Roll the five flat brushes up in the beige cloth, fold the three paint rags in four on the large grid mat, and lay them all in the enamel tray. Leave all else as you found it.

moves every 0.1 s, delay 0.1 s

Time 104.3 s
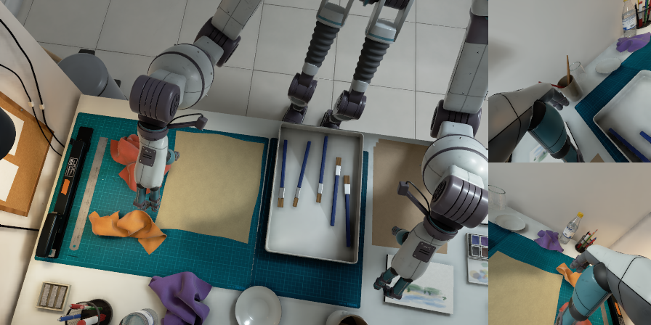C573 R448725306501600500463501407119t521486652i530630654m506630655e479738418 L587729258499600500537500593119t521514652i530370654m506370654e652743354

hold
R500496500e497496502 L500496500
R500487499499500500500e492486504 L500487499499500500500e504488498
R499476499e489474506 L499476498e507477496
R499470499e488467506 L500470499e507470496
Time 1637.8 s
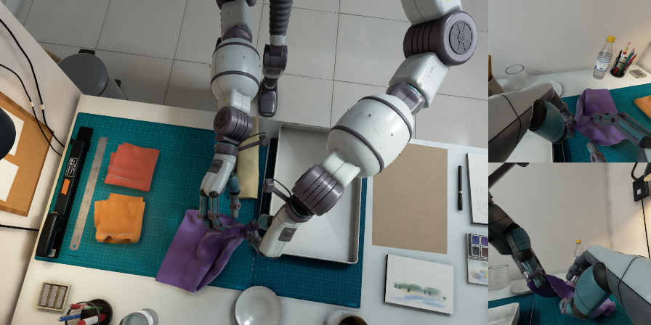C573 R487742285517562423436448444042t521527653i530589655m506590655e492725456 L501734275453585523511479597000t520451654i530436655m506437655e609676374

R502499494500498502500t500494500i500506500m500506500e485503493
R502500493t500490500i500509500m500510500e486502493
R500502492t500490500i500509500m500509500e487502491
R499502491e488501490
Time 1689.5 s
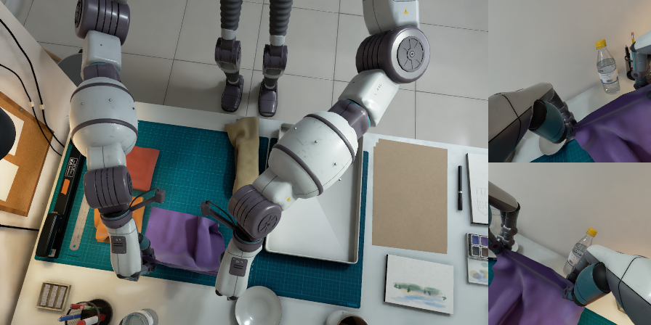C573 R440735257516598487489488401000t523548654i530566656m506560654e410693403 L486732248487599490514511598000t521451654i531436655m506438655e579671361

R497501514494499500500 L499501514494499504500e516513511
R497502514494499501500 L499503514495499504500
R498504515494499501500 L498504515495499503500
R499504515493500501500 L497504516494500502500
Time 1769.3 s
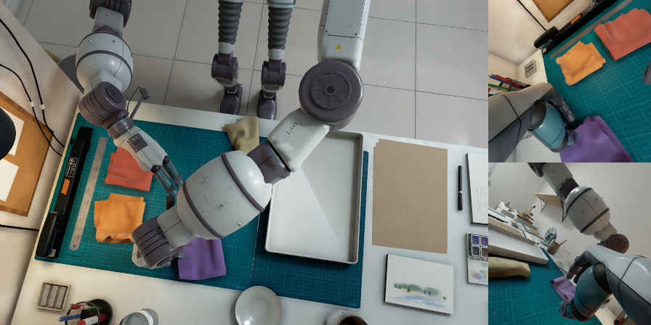C573 R451732308532586460553449433050t521523653i530593655m506593655e395735449 L449750261540591488591460509020t521462653i530422655m506422655e539658330

L501479502496504507500
L501480503497505507500i500498500
L501480502497505507500t500501500m500499500
L500481501497504507500
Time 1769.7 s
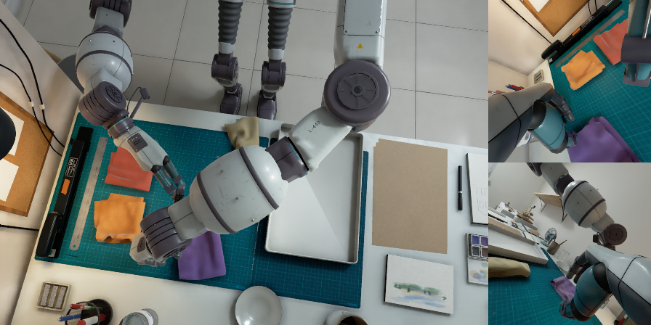C573 R451732308532586460553449433050t521523653i530593655m506593655e395735449 L449742262530593479595470505024t521464653i530420655m506420655e549655328

L500488501
L500496501500501502500
hold
hold
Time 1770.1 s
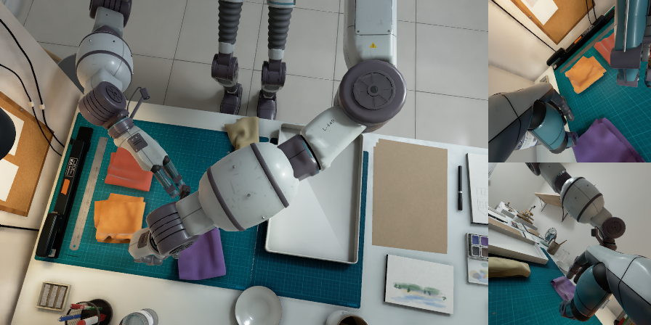C573 R451732308532586460553449433050t521523653i530593655m506593655e395735449 L448737262524594476597476502025t521464653i530419655m506419655e555654327

L507499500502498502500t500502500i500498500m500499500
L515498500503497504500
L521497499504497505500t500503500i500498500m500498500e526501501
L521498500504497505500t500501500e525501501
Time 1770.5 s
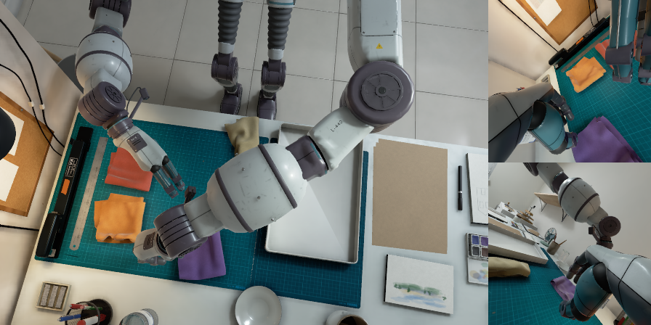C573 R451732308532586460553449433050t521523653i530593655m506593655e395735449 L452737262521595479598479504027t521466653i530418655m506418655e559654327

L520498500504497505500t500503500i500498500m500497500e525502502
L518498501504497505500t500501500m500498500
L519497501504497505500t500503500i500497500m500497500
L519498501504497505500t501501500i500499500m500499500
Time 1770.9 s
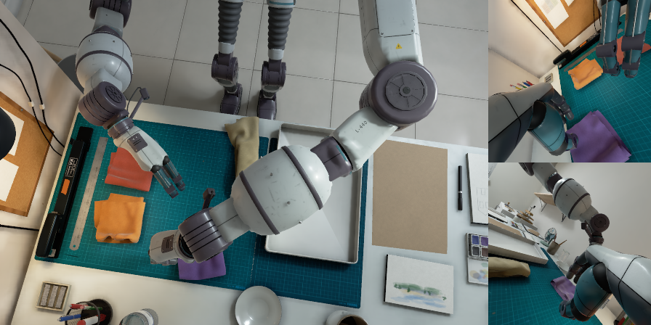C573 R451732308532586460553449433050t521523653i530593655m506593655e395735449 L460736262515598485599486508032t521468653i530416655m506416655e570655328

L518502501504497506500t501503500i500498500m500498500
L516504500504498506500t500501500
L516507501503499505500t500502500i500498500m500498500
L515506500503499505500
